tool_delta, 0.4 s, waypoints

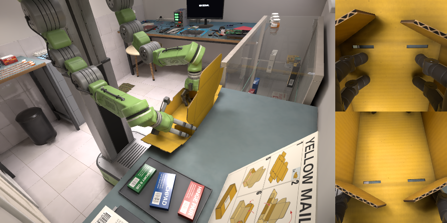R -27 512 567, 38 74 55, 83 -1 -56, 126, tips 17 -83 140, 18 94 135, -18 69 147, -18 -68 147. L 85 526 727, 1 100 0, 82 -1 -57, 65, tips 19 41 147, 18 -40 147, -18 -40 146, -18 41 146. Base. Camera 544, -6 61 79, 100 10 0

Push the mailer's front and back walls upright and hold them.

R501502502500500501500t501516508i500482508m500483506r500515506 L499499515497500499485t500500500i500509500m500503501r500500500 B500500500
